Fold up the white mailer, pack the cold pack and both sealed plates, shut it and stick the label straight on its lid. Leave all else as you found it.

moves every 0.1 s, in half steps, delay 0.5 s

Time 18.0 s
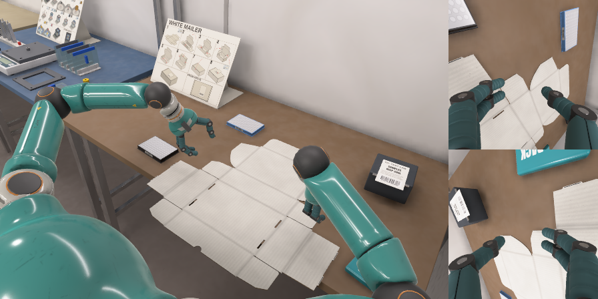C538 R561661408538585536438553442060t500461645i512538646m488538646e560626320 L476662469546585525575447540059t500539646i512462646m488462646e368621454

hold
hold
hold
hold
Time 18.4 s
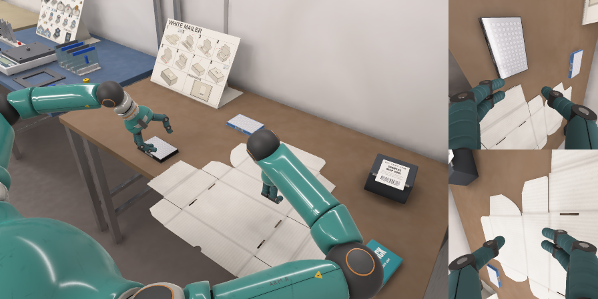C538 R535660422534585541446553434060t500461645i512538646m488538646e549626334 L442661472544584531569446549059t500539646i512462646m488462646e342621445

hold
hold
R474510505489500509500 L510500474501514493500
R449518512476498520500t500506500i500495500m500495500 L518500448503528483500
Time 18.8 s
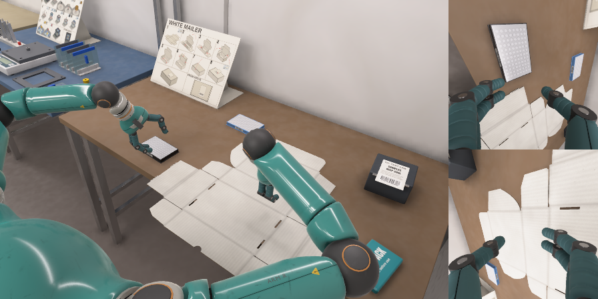C538 R536661422533585541446553434060t500461645i512538646m488538646e550626334 L443661472543585531569447549059t500539646i512462646m488462646e343621445

R437522516471498522500t500503500i500497500m500497500 L519500436504532480500
R436524514471498522500t500507499i500494499m500494499 L522500437504532480500
R438526513471498524500t500515497i500488498m500488498 L524498436504534480500
R442528513473500523500t500499500i500500501m500501500 L522500437502534481500
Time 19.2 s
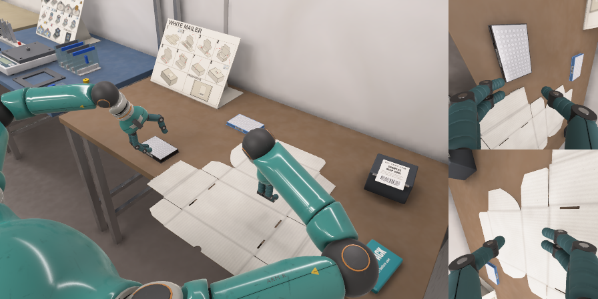C538 R534662423531587538445549433060t500461645i512538646m488538646e549627336 L444661470546584530570445546059t500539646i512462646m488462646e342621445

R450542510478500519500i500503501m500503501 L520500438502532481500
R458556508482500515500m500506501 L520500438504534480500
R475560507 L520502438504534480500
R491554504 L518502439502532481500
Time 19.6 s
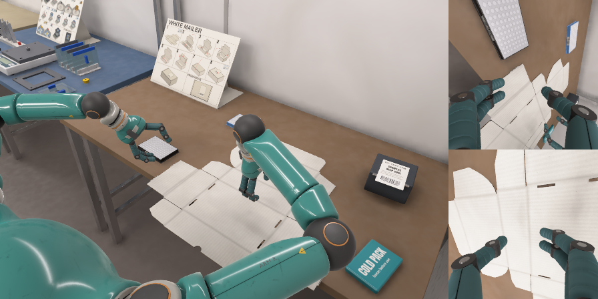C538 R519667425515597518440523424045t500469644i512532646m488531646e543629350 L449661456564575519570434527059t500539646i512462646m488462646e337623443

R498534501 L518502439502532481500e496514500
L518502439502534479500e498516501
R503522501 L513506437502532479500e496522500
Ri500503502m500503502 L503510430499532478500e492522497
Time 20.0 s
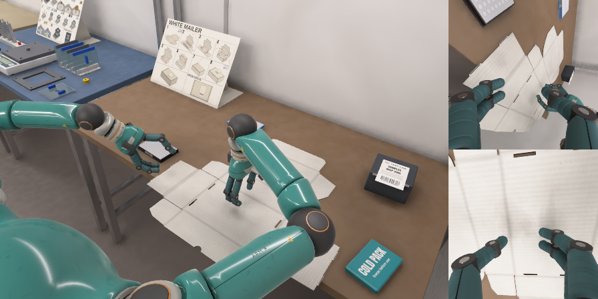C538 R510678427504600505438507422052t500465645i512534647m488534646e539634358 L454660442577564504564423508059t500539646i512462646m488462646e334626442

R503520501501500497500i500504502m500504502 L489516417496530477500e479526492
L476524410494528476500
Ri500504502m500505502 L474536409492526477500
Ri500505503m500505503 L479546420494520481500
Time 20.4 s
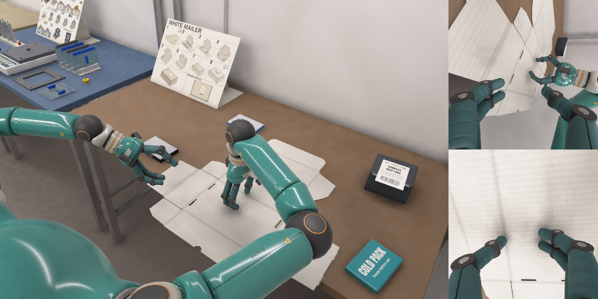C538 R510680427503600505438506422051t500464645i512532645m488532645e539636358 L457661428584552486552415493059t500539646i512462646m488462646e333630442

L489570437495512489500
Ri500505503m500506503 L503584454
Ri500506502 L528558480500498500500
Ri500506502m500507502 L550520504500494500500
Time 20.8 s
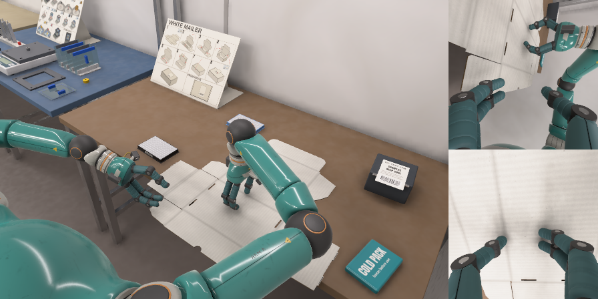C538 R510680427503600505438506422051t500464645i512532645m488532645e539636358 L453665408587536466534407487059t500539646i512462646m488462646e328637440

Ri500507502 L561500518500490500500
Rm500507502 L559494519501490502500
L539472513502486505500
Rm500508502 L521446512503482507500
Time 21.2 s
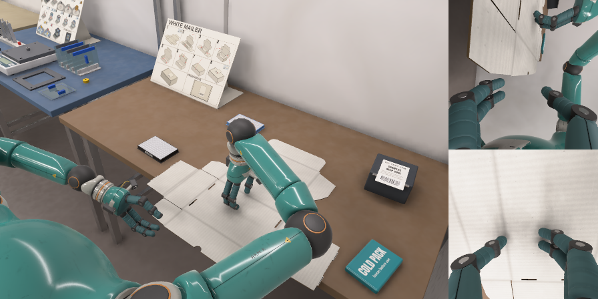C538 R510679427503600505438506422051t500464645i512533647m488533647e539635358 L454679398587531462528405488059t500539646i512462646m488462646e332649440

Ri500508502m500509502 L520436515504482509500
L528436523504482514500i500503500e553470524
Ri500509502m500510502 L535442534506480517500i500508500
L542452545506480519500i500513500
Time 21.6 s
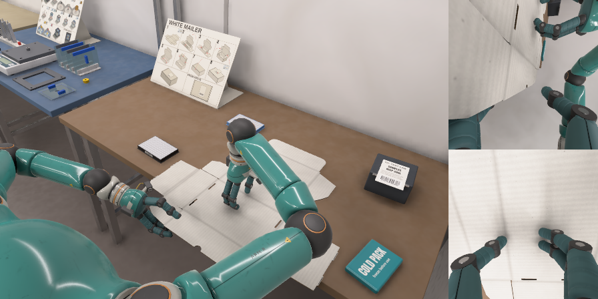C538 R510679427503600505438506422051t500464645i512533647m488532647e539635358 L465676401589532469531405490060t500539646i512461646m488462646e341661441

Ri500510502m500511502 L547470551506480517500i500516500
Ri500511501m500512501 L550484556506480513500i500517499
L547500560504482509500i500519499
Ri500512501m500513501 L543514555504484505500i500516499
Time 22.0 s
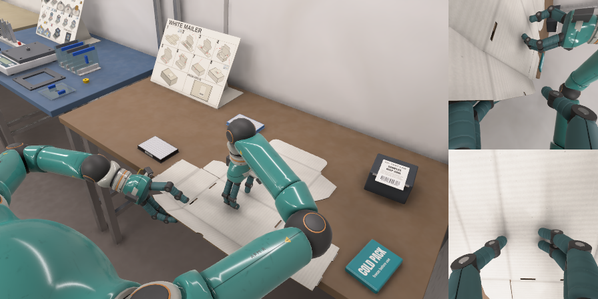C538 R510679427504600505438506422051t500464645i512532647m488532647e539635358 L470665405589542482542409493065t500539646i512452647m488462646e351657445

L527516536503490503500i500511499e518500501
Ri500510502 L505508511503498501500i500504500
Ri500510502 L473494484502506495500i500499500
Rm500510502 L443492462500514491500i500495501
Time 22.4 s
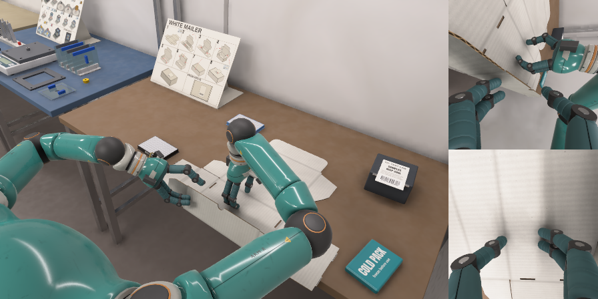C538 R510679427504600505438506422052t500464645i512533646m488533646e539635358 L479661416585552495552415499059t500539646i512463646m488462646e364653448

L424506464499522492500i500492501
L418522480499528492500i500491502
Ri500509502 L419528510499528492500i500492501e373464472
L431520536499524492500i500494501e387450470
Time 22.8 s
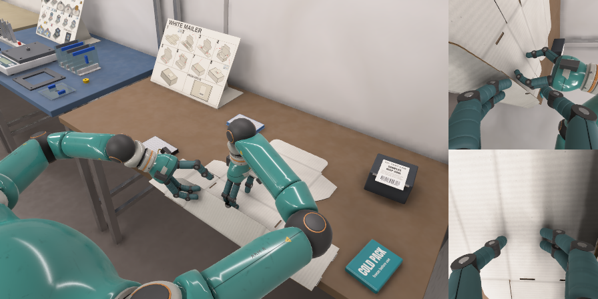C538 R510679427503600505438506422054t500464645i512535646m488535646e539635358 L480662418585552498552415499053t500539646i512474645m488462646e364653448

Rm500509502 L473500547499518492500i500497500
L519482546498514495500
L549476535499516498500
Ri500509502 L559480524500520500500
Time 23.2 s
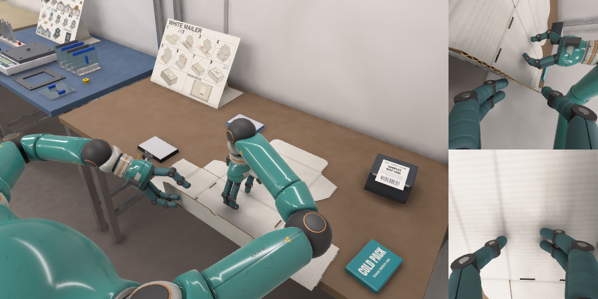C538 R510679427503600505438506422054t500464645i512535646m488535646e539635358 L463665414587546483546411491058t500539646i512465647m488462646e341650444

L558484507500526500500
L554490493500530500500
L550496479500530500500i500503500
L545500469500530500500i500501500
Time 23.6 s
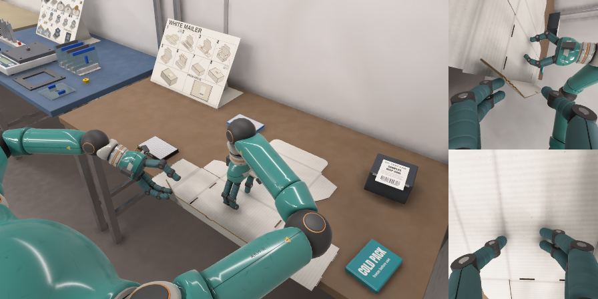C538 R510679427503600505438506422053t500464645i512535646m488535646e539635358 L464663423586543472541410487060t500539646i512461647m488462646e339648444

Rm500509502 L539506456500528500500
L527510457500524500500m500502500
L499502507500514500500
Ri500509502 L473492567
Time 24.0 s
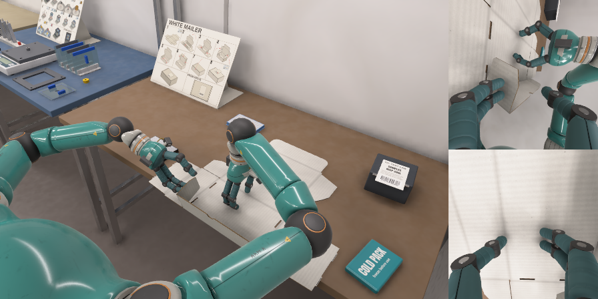C538 R510679427503600505438506422054t500464645i512535646m488535646e539635358 L475660422578543454537410479060t500539646i512462647m488460646e356653447

L461492597
L463494594
L480498557
L494500520
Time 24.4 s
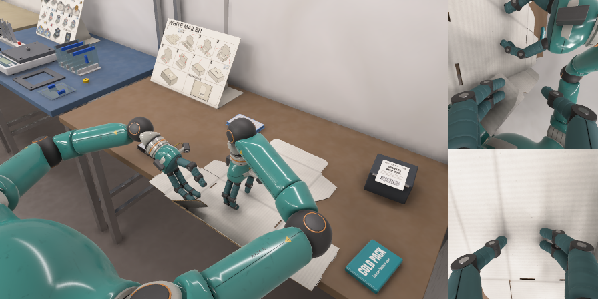C538 R510679427503600505438506422053t500464645i512535647m488535647e539635358 L480661416569543442533410472059t500539646i512463647m488463646e367656447

hold
Rm500508502
L503502501
Ri500508502
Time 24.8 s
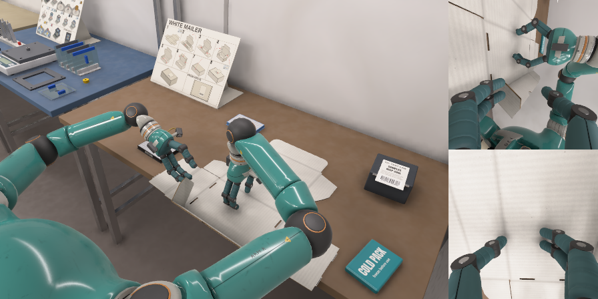C538 R510679427503600505438506422053t500464645i512535647m488535647e539635358 L472659433569543442533410473059t500539646i512463647m488463646e362655448

R505510502499500498500t500491500i500518501m500518501 L508494523499498498500
R513486509498500501500t500483500i500530499m500530499 L516484559499494498500
R504474500496502502500t500482500i500533496m500533496 L523476584499490498500
R480476472498502501500i500513498m500514498e508472488 L524474590499488498500
R461486448498502501500i500497500m500497500e515470475 L524482592498488496500
